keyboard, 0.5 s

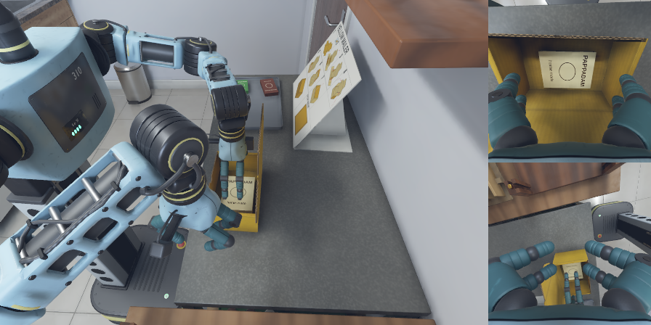R -92 422 230, 0 100 0, -96 0 26, 36, tips 19 -26 110, 19 26 111, -19 26 111, -19 -26 110. L -42 539 480, 0 100 0, 8 0 100, 112, tips 18 77 125, 19 -76 125, -19 -77 125, -19 76 125. Base. Camera 1494, -3 72 69, 100 4 0

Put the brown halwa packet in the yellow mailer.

R> w1 L> d6 r14 w135
